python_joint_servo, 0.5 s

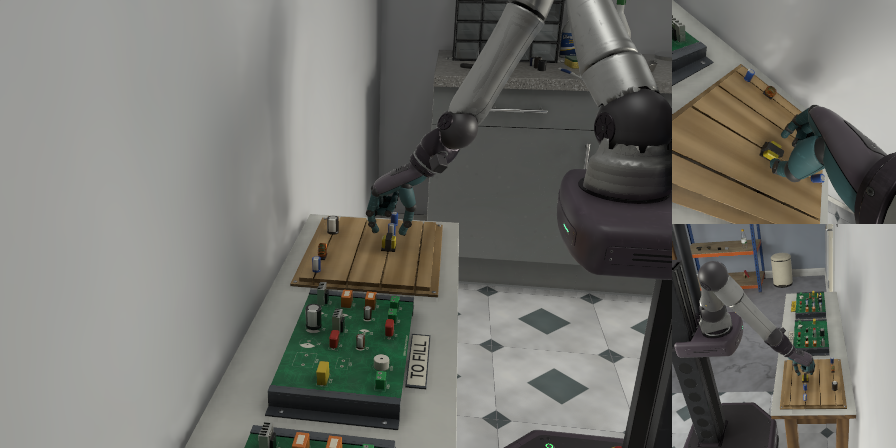R joints 64 46 40 127 10 -17 -53, 453 -131 45, 3 0 -100, 100 0 3, 23, tips 15 20 124, 15 73 126, 7 43 74, -10 41 66, -22 39 59. Torso joints 643. Base. Camera 347 1111 586, 15 -91 -39, -99 -17 -1
arm.servo_j([1.120, 0.796, 0.703, 2.214, 0.183, -0.291, -0.918])
arm.gripper.move(0.023)
arm.move_thumb(0.015, 0.020, 0.124)
arm.move_index(0.015, 0.073, 0.126)
arm.move_middle(0.007, 0.043, 0.074)
arm.move_ring(-0.010, 0.041, 0.066)
arm.move_little(-0.022, 0.039, 0.059)
torso.move(0.643)
base.move(0.000, 0.000, 0.000)

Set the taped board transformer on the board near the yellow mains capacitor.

arm.servo_j([1.109, 0.833, 0.692, 2.210, 0.172, -0.321, -0.923])
arm.move_thumb(0.015, 0.021, 0.125)
arm.move_little(-0.021, 0.039, 0.059)
